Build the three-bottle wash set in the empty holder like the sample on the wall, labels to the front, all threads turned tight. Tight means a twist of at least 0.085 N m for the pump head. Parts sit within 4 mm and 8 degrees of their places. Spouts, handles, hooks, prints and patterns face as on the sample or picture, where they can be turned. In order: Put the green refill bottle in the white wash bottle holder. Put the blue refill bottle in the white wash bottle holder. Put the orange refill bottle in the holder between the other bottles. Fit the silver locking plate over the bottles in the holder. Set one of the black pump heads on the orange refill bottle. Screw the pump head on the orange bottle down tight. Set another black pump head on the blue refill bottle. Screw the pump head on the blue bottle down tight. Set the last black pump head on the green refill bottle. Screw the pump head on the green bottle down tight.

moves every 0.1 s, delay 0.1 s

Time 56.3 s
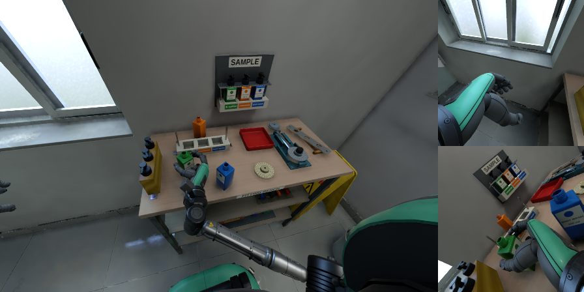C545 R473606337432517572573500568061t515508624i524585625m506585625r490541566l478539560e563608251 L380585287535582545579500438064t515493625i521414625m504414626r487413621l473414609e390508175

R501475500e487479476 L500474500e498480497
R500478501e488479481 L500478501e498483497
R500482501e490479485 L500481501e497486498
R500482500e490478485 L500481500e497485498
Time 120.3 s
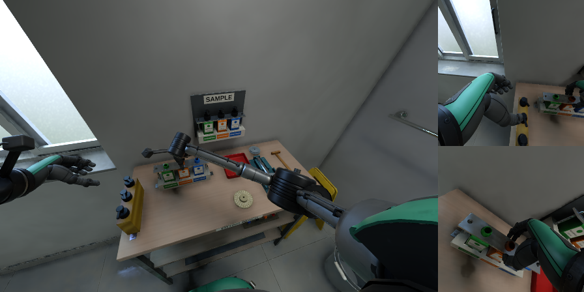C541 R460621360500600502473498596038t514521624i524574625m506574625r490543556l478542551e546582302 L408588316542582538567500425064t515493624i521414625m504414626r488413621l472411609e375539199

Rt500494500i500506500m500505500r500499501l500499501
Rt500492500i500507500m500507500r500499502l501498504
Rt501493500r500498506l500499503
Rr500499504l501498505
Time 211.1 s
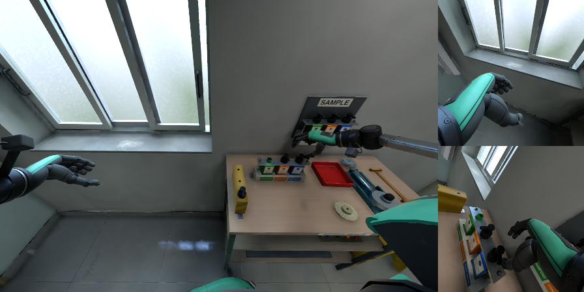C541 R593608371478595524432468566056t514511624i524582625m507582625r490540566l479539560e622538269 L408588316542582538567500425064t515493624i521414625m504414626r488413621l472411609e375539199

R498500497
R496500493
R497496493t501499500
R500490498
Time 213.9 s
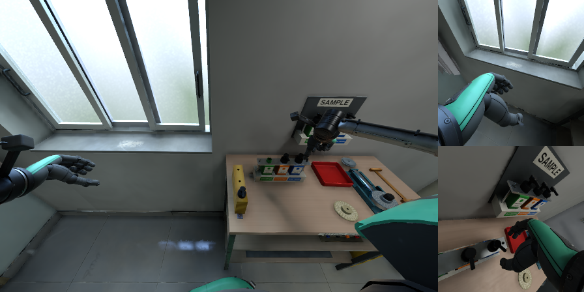C541 R596604362499600501572500570056t515511624i524582625m507582625r490540566l479539560e621538272 L408588316542582538567500425064t515493624i521414625m504414626r488413621l472411609e375539200

R503500497
hold
hold
hold
R494502506500498500500t500505500i500495500m500495500
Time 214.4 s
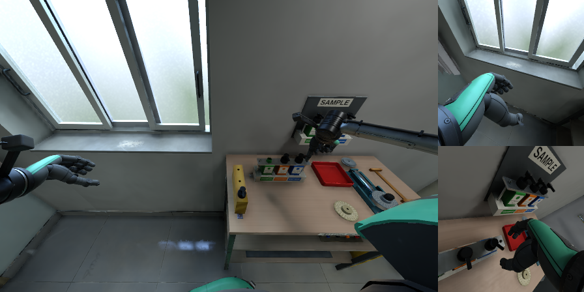C541 R597604361499600501574500567056t515511624i524582625m507582625r490540566l479539560e622537271 L408588316542582538567500425064t515493624i521414625m504414626r488413621l472411609e375539199

R489504511500496500500
R487509514500494500500t500505500i500495500m500495500
R489514512500493499500t500504500i500496500m500496500
R494519507500494500500t500501500i500499500m500499500
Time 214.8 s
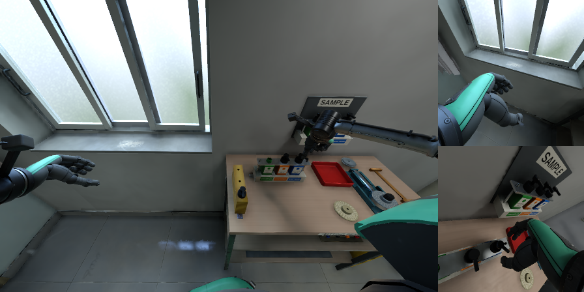C541 R594606364499600501570500571047t515515624i524578625m507577626r490540566l479539560e620539274 L408588316542582538567500426064t515493624i521414625m504414626r488413621l472411609e375539200

R498522502500496500500t500508499i499496500m499495499r500500499l500500499
R500521500500497500500t499500500i499500500m500499500r499500500l500501500
R500518500500497500500t500508499i500496500m500495499r500500499l500500499
R500511500500498500500t500498500i501500500m500501500r500500501l500500501
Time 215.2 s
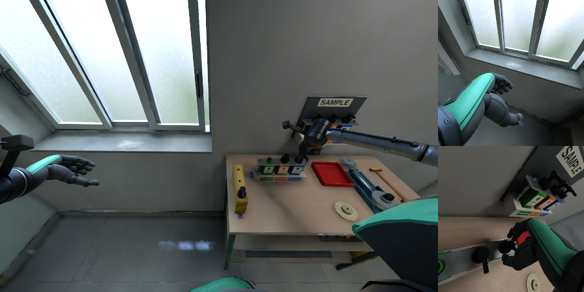C541 R592615366500600500565500576038t515521624i523574625m506573625r490540565l479539559e619542277 L408588316542582538567500425064t515493624i521414625m504414626r488413621l472411609e375539199

hold
hold
Ri500501500
Rt500502500i500497500m500498500
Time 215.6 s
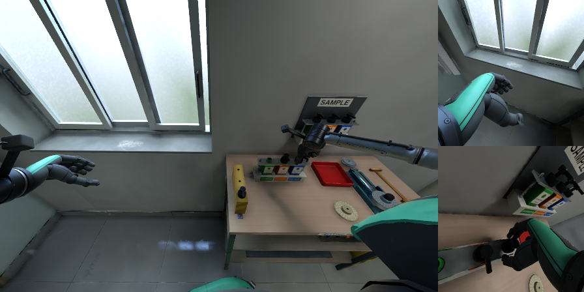C541 R592618366500600500564500577040t515519624i524574625m506574625r490540566l479539560e619543277 L408588316542582538567500425064t515493624i521414625m504414626r488413621l472411609e375539199

Rt500508500i500495500m500496500
Rt500510500m500496500
Rt500503500i500495500m500496500
Rt500502500i500495500m500496500
Rt500497500m500496500
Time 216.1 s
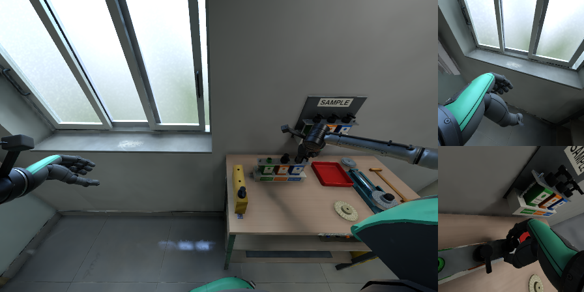C541 R592618366500600500564500577028t515526624i524569625m506570625r490540566l479539560e619543277 L408588316542582538567500425064t515493624i521414625m504414626r488413621l472411609e375539199

Rt500501500i499498500m500499500
Rt501509498i499497499m500498499r500500498l500500498
Rt501515497i499494498m500495498r500500497l501500497
Ri499493498
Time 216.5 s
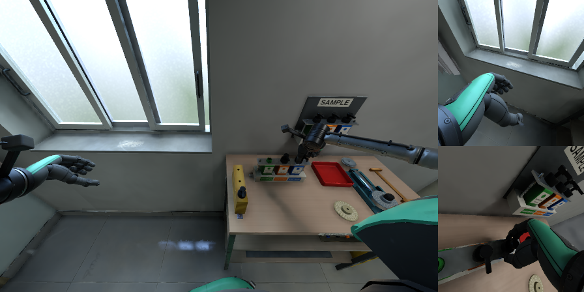C541 R592618366500600500564500577025t515527624i524567625m506567625r490540565l479539559e619543277 L408588316542582538567500425064t515493624i521414625m504414626r488413621l472411609e375539199

R500500500500503500500t501513497i499491498m500493498r500500497l501501497
R500500500500519500500r500500497
R500500501500538500500r500500497l500500498e485515524
R500500501500547500500t501514497r500500497l500500498
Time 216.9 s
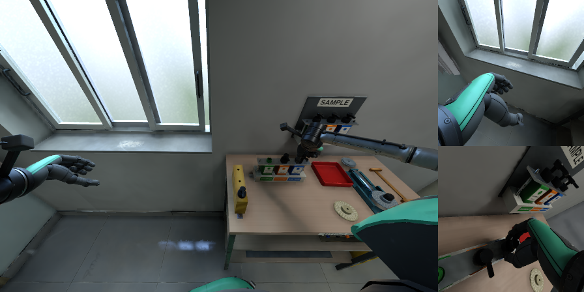C541 R592618366499600500577500564024t515527624i524566625m506566625r490540561l479540555e618544279 L408588316542582538567500425064t515493624i521414625m504414626r488413621l472411609e375539200

R500500501500549500500t502517495i498491497m500492497l500500498
R500500500499549500500t504519494i498490497m499491497r500501497l500501498
R500500499499546500500t506520494l500501498
R500500499499529499500m499490496l500501498
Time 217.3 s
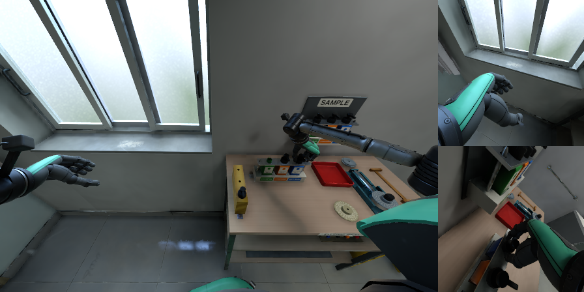C541 R592618366498600500600502499023t510528624i524565625m506567625r490541558l479540553e608552291 L408588316542582538567500426064t515493624i521414625m504414626r488413621l472411609e375539199

R500500499500512499500t511520494r499501498
Rt514519495l500501499
hold
Rt512514497i498494498m499491497r500501500
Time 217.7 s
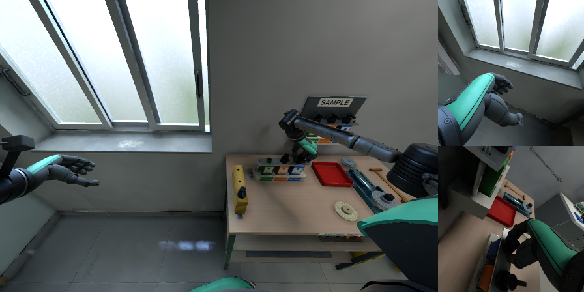C541 R592618366499600500598501481023t507528623i524564625m506567625r490542556l478542551e603555295 L408588316542582538567500425064t515493624i521414625m504414626r488413621l472411609e375539199

Rt504505499i499498499m500497499
Rt499500500i500501500m500501500r500500501l500499500
R500499499t499499500i500501500m500502500r500499500
Rt500498500i500501500m500502500
Rt500498500i500502500m500503500
Rt502494500i500506500m500506500r500500501l501500501
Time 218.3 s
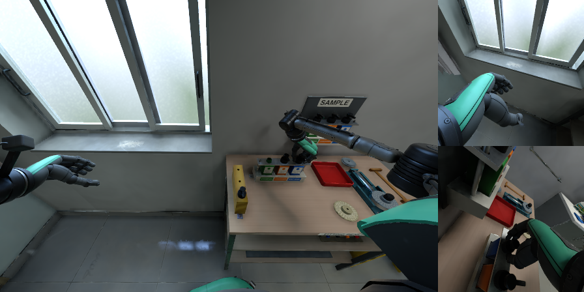C541 R592618366499600500598501481027t507526623i525567625m506569625r490541557l478541551e603555295 L408588316542582538567500425064t515493624i521414625m504414626r488413621l472411609e375539199

Rt505492500i499510500m500507500r500498503l501499503
Rt506493501i499508500m500504500r500499506
Rt505496501m500502500l500499506
Rt503499500r500500503
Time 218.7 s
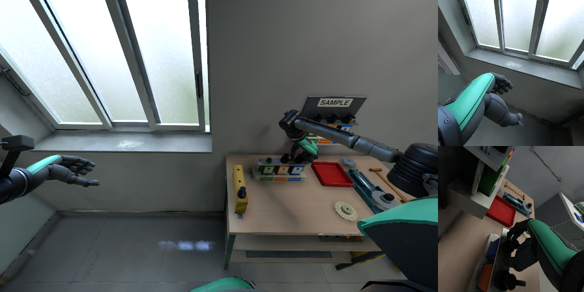C541 R592618366499600500598501481043t512518624i524576625m506576625r490540561l479540554e603555295 L408588316542582538567500425064t515493624i521414625m504414626r488413621l472411609e375539199

Rt502500500r500500502
R500498500r500500502l500500502
R500492500r500500502l501500501e502494500
R500485500t501500500r500500502l501500501
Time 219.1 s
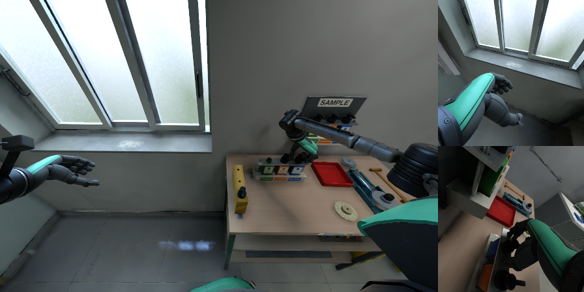C541 R592617366499600500598501481044t514517624i524576625m506576625r490540564l478539559e603555295 L408588316542582538567500425064t515493624i521414625m504414626r488413621l472411609e375539199

R500478499
R499474497
R499479492
R498488488
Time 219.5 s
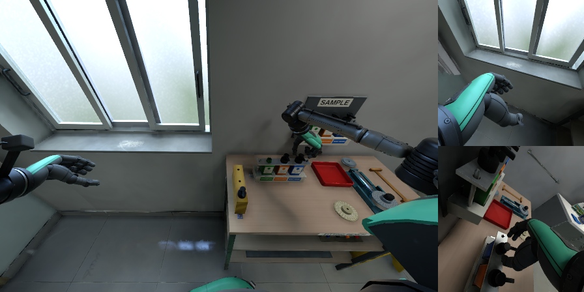C541 R592608365499600500598501481044t515518624i524576625m506576625r490540565l479539559e605552295 L408588316542582538567500425064t515493624i521414625m504414626r488413621l472411609e375539199

R498496491
R499499496
hold
hold
R498499499500497500500
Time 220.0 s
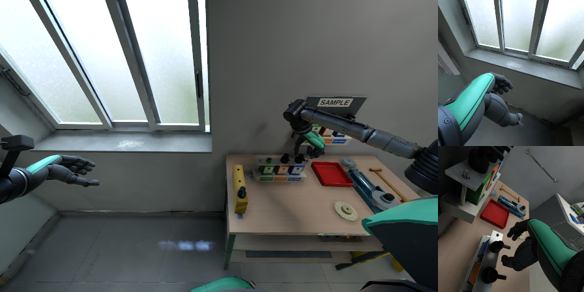C541 R591606362499600500598501481044t515518624i524576625m506576625r490540565l479539559e607550293 L408588316542582538567500425064t515493624i521414625m504414626r488413621l472411609e375539199

R495498497500493500500
R492497495500489500500
R490497494500486500500
R487497493500483500500
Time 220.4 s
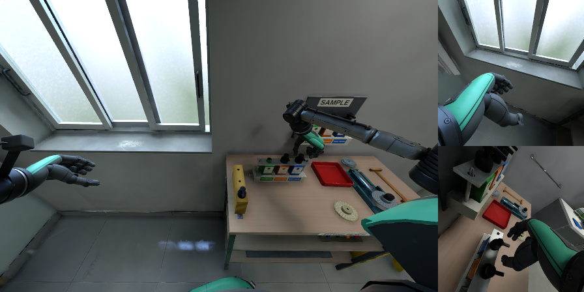C541 R589606361499600500600501490044t515518624i524576625m506576625r490540565l479539559e608550291 L408588316542582538567500425064t515493624i521414625m504414626r488413621l472411609e375539199

R486497493500481500500
R486496492500480500500
R486496492499481500500
R485496492499481500500
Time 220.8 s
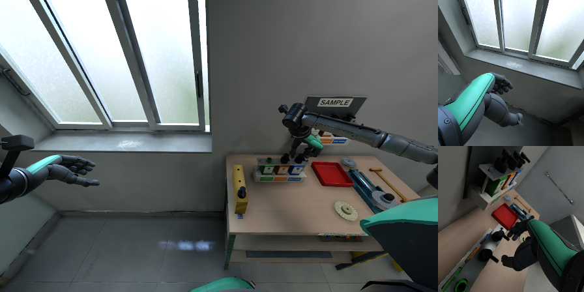C541 R584604358500600500599500517044t515518624i524576625m506576625r490540565l479539559e612548288 L408588316542582538567500425064t515493624i521414625m504414626r488413621l472411609e375539199

R485496492500480501500
R486496492500480501500
R486496492500481500500
R486496492500481500500
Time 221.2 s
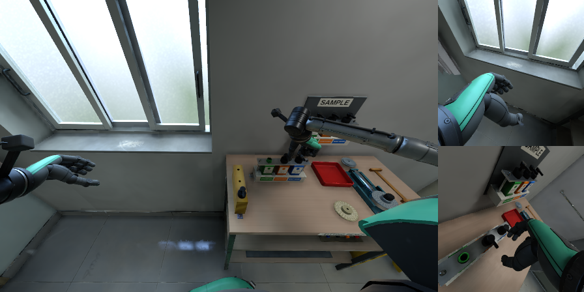C541 R578603355499600500590501544044t515518624i524576625m506576625r490540565l479539559e615545283 L408588316542582538567500425064t515493624i521414625m504414626r488413621l472411609e375539199

R486496492500481500500
R485496492500481500500
R485496492500480500500
R486496492500480501500
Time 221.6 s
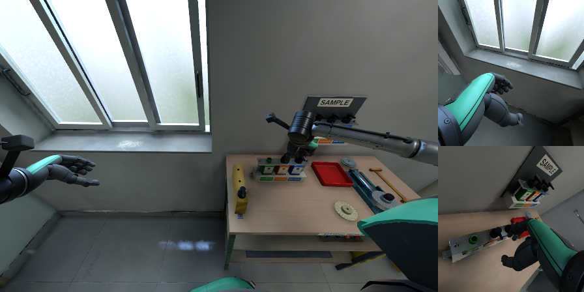C541 R571601352500600500574500567044t515518624i524576625m506576625r490540565l479539559e617543279 L408588316542582538567500425064t515493624i521414625m504414626r488413621l472411609e375539199

R486496492500481501500
R486497492500481500500
R486497492500481500500
R485497492500480501500
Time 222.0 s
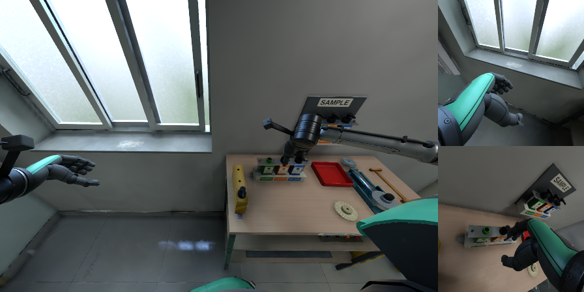C541 R565600349500600500552500586044t515518624i524576625m506576625r490540565l479539559e620539275 L408588316542582538567500425064t515493624i521414625m504414626r488413621l472411609e375539200

R485497492500480501500
R486498492500481500500
R486499492500481500500
R486499492500481500500
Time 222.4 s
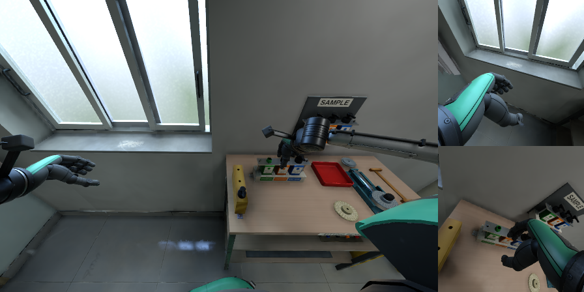C541 R559599345500600500525500597044t515518624i524576625m506576625r490540565l479539559e622536271 L408588316542582538567500425064t515493624i521414625m504414626r488413621l472411609e375539200

R486500492500480501500
R485500492500480501500
R485501493500481500500
R485502493500481500500
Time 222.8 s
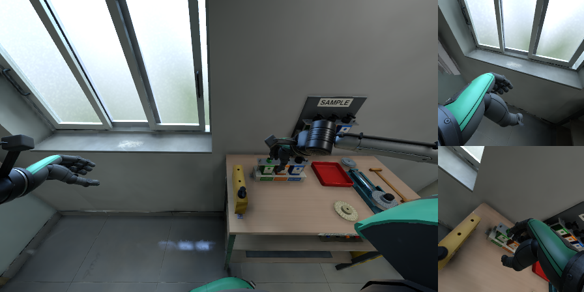C541 R553599342500600500496500600044t515518624i524576625m506576625r490540565l479539559e623534268 L408588316542582538567500425064t515493624i521414625m504414626r488413621l472411609e375539199

R486502492500481501500
R486502492500481501500
R486503492500480500500
R485503492500480500500
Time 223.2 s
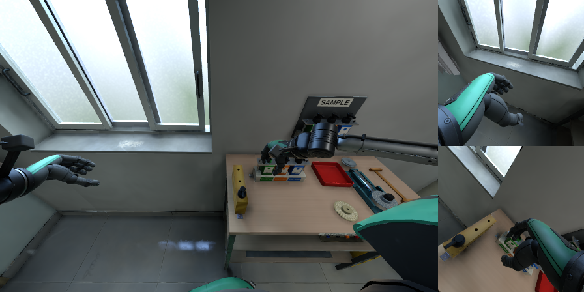C541 R547600339500600500469500595044t515518624i524576625m506576625r490540565l479539559e623533266 L408588316542582538567500425064t515493624i521414625m504414626r488413621l472411609e375539199

R485502492500481500500
R486502492500481501500
R486502493500480501500
R486502493500480500500
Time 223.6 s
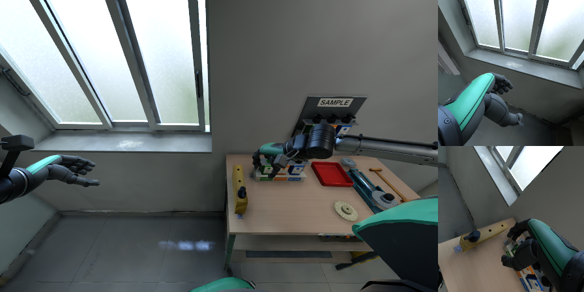C541 R541601335500600501443500582044t515518624i524576625m506576625r490540565l479539559e623534267 L408588316542582538567500425064t515493624i521414625m504414626r488413621l472411609e375539199

R485503492500481500500
R485503492500481500500
R486503492500480500500
R486502492500480500500
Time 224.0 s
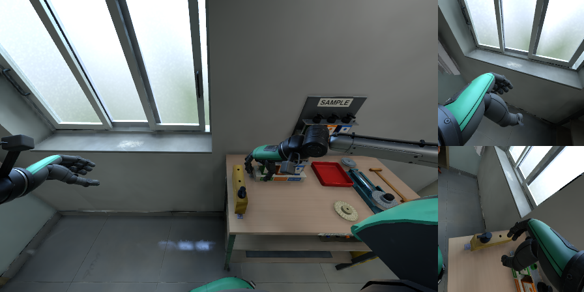C541 R535602332500600501422500563044t515518624i524576625m506576625r490540565l479539559e622536270 L408588316542582538567500425064t515493624i521414625m504414626r488413621l472411609e375539199

R486502492500481500500
R485502492500481500500
R485503492500480501500
R486505493500481501500
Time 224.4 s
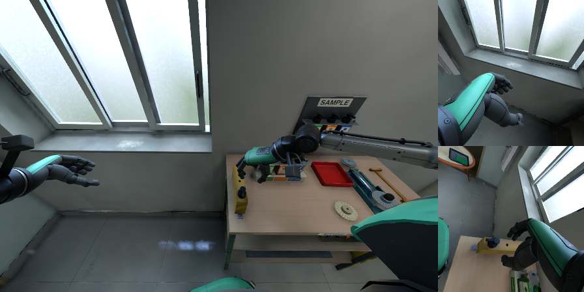C541 R528603329500600501408500538044t515518624i524576625m506576625r490540565l479539559e620540275 L408588316542582538567500425064t515493624i521414625m504414626r488413621l472411609e375539200

R488509494500483500500e494508513
R492518496500489500500
R497525498
R500528499
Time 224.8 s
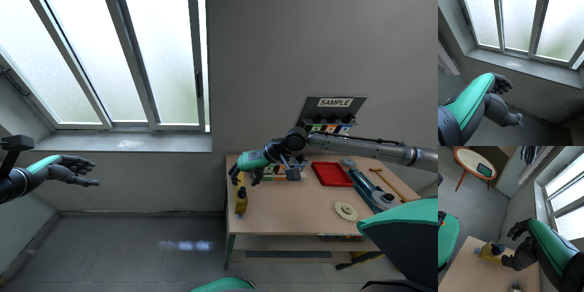C541 R523607326499600501401499516044t515518624i524576625m506576625r490540565l479539559e617544280 L408588316542582538567500426064t515493624i521414625m504414626r488413621l472411609e375539199

R500526499
R500523500
R500520500
R500512500
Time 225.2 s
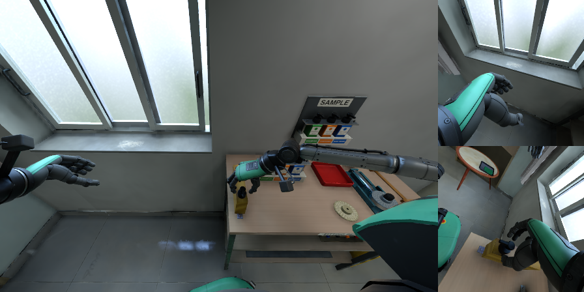C541 R523619326499600500401499515044t515518624i524576625m506576625r490540565l479539559e615548282 L408588316542582538567500425064t515493624i521414625m504414626r488413621l472411609e375539199

R500504500
hold
hold
hold
Rt500502500i500498500m500497500
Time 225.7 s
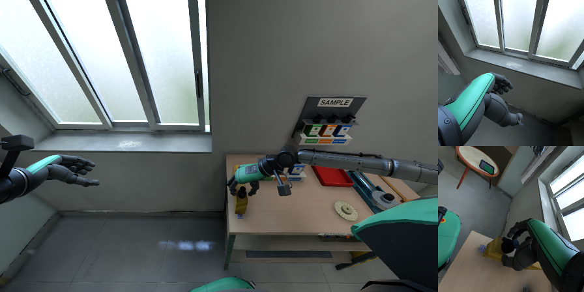C541 R523622326499600501401499515044t515518624i524576625m506576625r490540565l479539559e615549282 L408588316542582538567500425064t515493624i521414625m504414626r488413621l472411609e375539200

Rt500508500i500492500m500492500
Rt500511500i500489500m500489500
Rt500505500i500498500m500498500
Rt500499500i500499500m500499500
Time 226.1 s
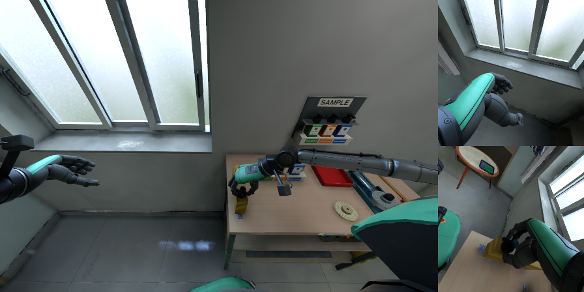C541 R523622326499600501401499515027t515525624i524568625m506568625r490540565l479539559e615549282 L408588316542582538567500425064t515493624i521414625m504414626r488413621l472411609e375539199

Rt500499500i500499500m500499500
Rt501508498i499494499m500494498r500501499l500500499
Rt501517496i499491498m500491497r500500497l500500497
Rt500499500i500501500m501500500r500500501l500500501
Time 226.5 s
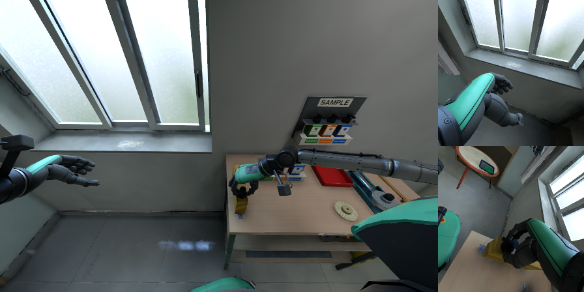C541 R523622326499600501401499515026t515526624i524567625m506567625r490540565l479539559e615549282 L408588316542582538567500425064t515493624i521414625m504414626r488413621l472411609e375539199

Rt500506499i500497499m500497499r500500501l500500501
Rt501514497i499493499m500493498r500501498l500500499
Rt502521494i499490497m499490496r500500497l501500497
Rr500500497
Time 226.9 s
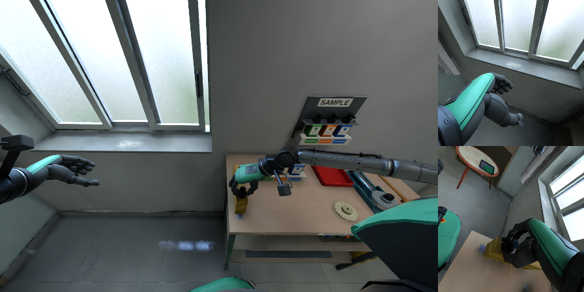C541 R523622326499600501401499515024t515527624i524566625m506566625r490541563l479539558e615549282 L408588316542582538567500425064t515493624i521414625m504414626r488413621l472411609e375539199

Rt502520494i498489497m499489497r500500497l501501498
Rm500490497l500500498
Rr500500497l500500498
Rr500501497l500500498
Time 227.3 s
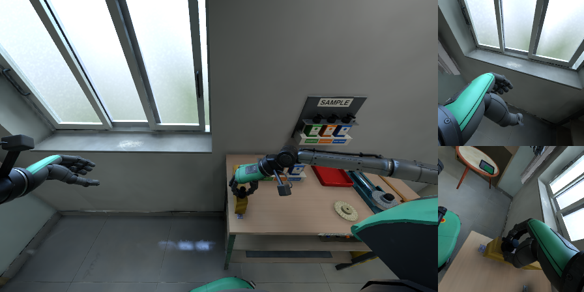C541 R523622326499600501401499515023t515527624i524566625m506566625r490540560l479540555e615549282 L408588316542582538567500425064t515493624i521414625m504414626r488413621l472411609e375539199

R500499500
R500494500r500501498l500501498
R500487500
R500479500
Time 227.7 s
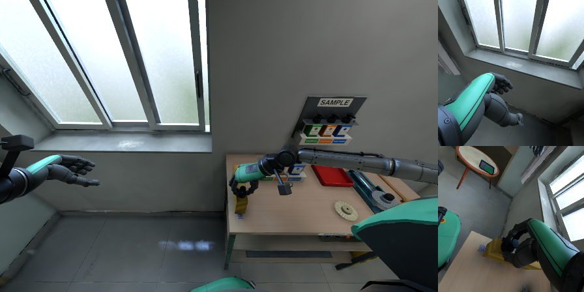C541 R523620326499600501401499515023t515527624i524566625m506566625r490541557l479540553e615548282 L408588316542582538567500425064t515493624i521414625m504414626r488413621l472411609e375539199

R500473499r499501499l500501499
R500465499
R500457500
R502450502
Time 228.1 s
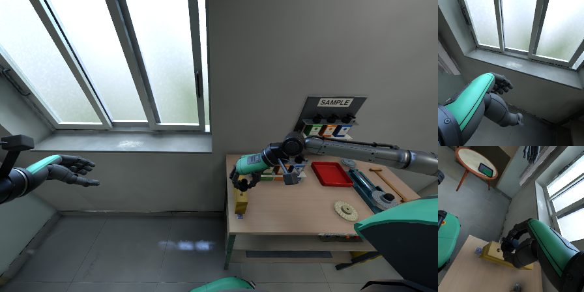C541 R523608326499600501401499515023t515527624i524566625m506566625r490542556l478542551e617545280 L408588316542582538567500425064t515493624i521414625m504414626r488413621l472411609e375539199

R504450505500503500500
R513462515500509500500
R522478525500514500500
R528490531499517500500
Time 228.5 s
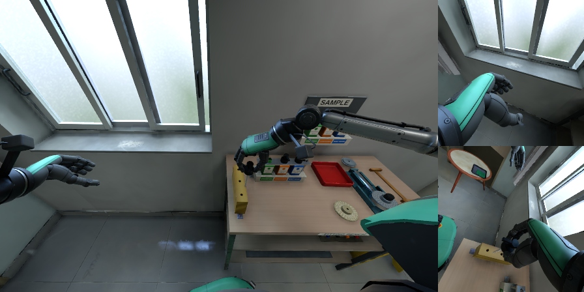C541 R527590330499600501403499524023t515527624i524566625m506566625r490542556l478542551e619540278 L408588316542582538567500425064t515493624i521414625m504414626r488413621l472411609e375539200

R528496532499519500500
R528499533500519500500
R528499533501518500500
R528499532501518500500
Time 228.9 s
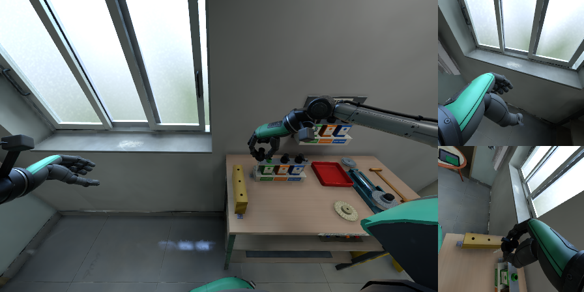C541 R538588344499600500412499548023t515527624i524566625m506566625r490542556l478542551e620538274 L408588316542582538567500425064t515493624i521414625m504414626r488413621l472411609e375539199

R528499532500519499500
R528499532500519499500
R527499531500518500500
R524499527500516500500
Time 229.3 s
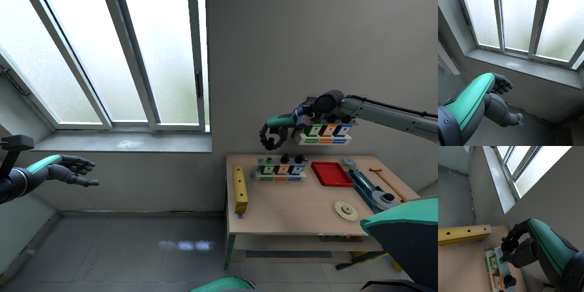C541 R550587357499600501429499570023t515527624i524566625m506566625r490542556l478542551e620538274 L408588316542582538567500425064t515493624i521414625m504414626r488413621l472411609e375539199

R520500523501513500500
R514505516501509500500
R508510509500506500500
R503508503
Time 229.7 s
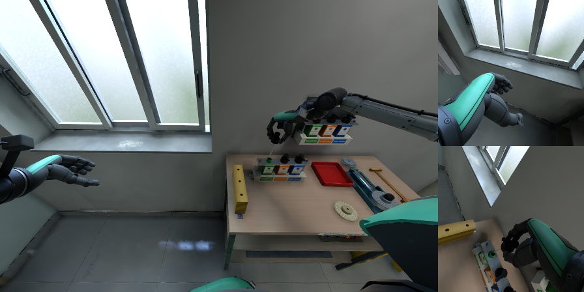C541 R558589366499600501442499581023t515527624i524566625m506566625r490542556l478542551e619539276 L408588316542582538567500426064t515493624i521414625m504414626r488413621l472411609e375539199

hold
R500499500501500499500
hold
hold
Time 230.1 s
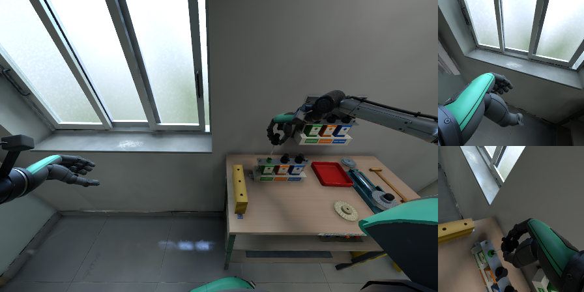C541 R558590367499600501443499582023t515527624i524566625m506566625r490542556l478542551e619539276 L408588316542582538567500425064t515493624i521414625m504414626r488413621l472411609e375539199

R501502500
R501505500500500501500
R501508500
R501511500
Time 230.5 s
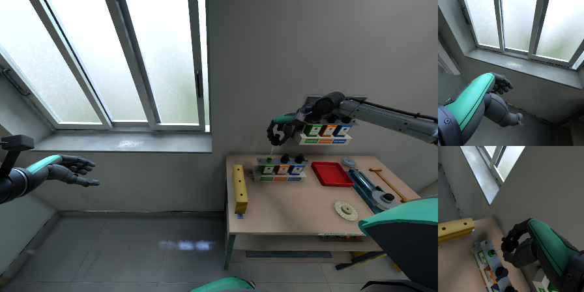C541 R559591367499600501443498582023t515527624i524566625m506566625r490542556l478542551e619539276 L408588316542582538567500425064t515493624i521414625m504414626r488413621l472411609e375539199

R500514500
R500516500
R500521500
R500527500
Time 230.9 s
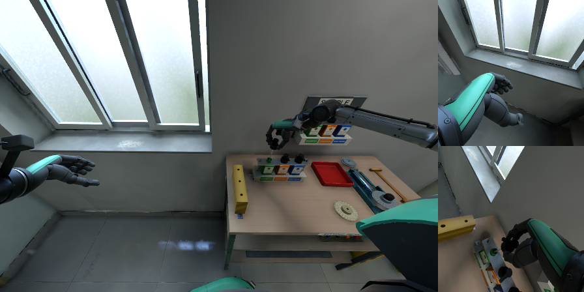C541 R559598367499600501443498582023t515527624i524566625m506566625r490542556l478542551e619540276 L408588316542582538567500425064t515493624i521414625m504414626r488413621l472411609e375539199

R500530499
R500528500
R500521500
R499515499
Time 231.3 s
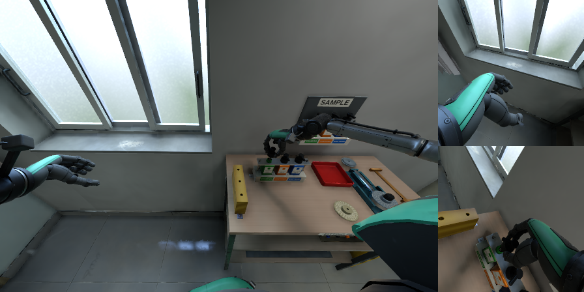C541 R559610367499600501443499582023t515527624i524566625m506566625r490542556l478542551e618543278 L408588316542582538567500425064t515493624i521414625m504414626r488413621l472411609e375539199

R500508500
R500505500
R500504500
R500504500
